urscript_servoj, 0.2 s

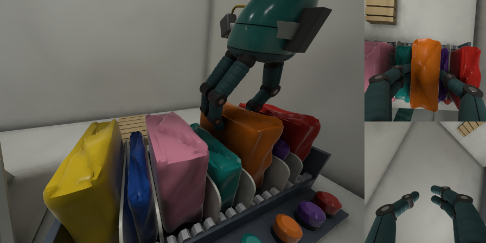R joints 167 -2 105 79 107 100 5, 541 -132 644, 73 46 -50, -66 65 -37, 23, tips 0 -21 145, 12 19 146, -12 20 147. L joints 128 18 -91 99 -86 78 32, 381 -110 130, 25 8 -96, 28 -96 -1, 49, tips 0 33 145, 12 -33 146, -12 -33 146. Torso joints 448. Base. Head -5 24. Camera 198 -8 204, 91 -8 -41, -9 -100 0
servoj([2.9061, -0.0422, 1.8324, 1.3747, 1.8626, 1.7473, 0.0949]) # right
rq_move(209) # right
set_thumb([0.000, -0.021, 0.145]) # right
set_index([0.012, 0.019, 0.146]) # right
set_middle([-0.012, 0.020, 0.147]) # right
servoj([2.2297, 0.3210, -1.5929, 1.7235, -1.4924, 1.3632, 0.5586]) # left
rq_move(156) # left
set_thumb([0.000, 0.033, 0.145]) # left
set_index([0.012, -0.033, 0.146]) # left
set_middle([-0.012, -0.033, 0.146]) # left
set_torso([0.448])
set_base([0.000, 0.000, 0.0000])
set_head([-0.0873, 0.4205])

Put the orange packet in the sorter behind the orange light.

set_middle([-0.012, 0.019, 0.147]) # right
servoj([2.2316, 0.3009, -1.6025, 1.7323, -1.5078, 1.3622, 0.5906]) # left
rq_move(186) # left
set_thumb([0.000, 0.009, 0.138]) # left
set_index([0.012, -0.013, 0.141]) # left
set_middle([-0.012, -0.013, 0.141]) # left
set_base([0.000, 0.000, -0.0002])
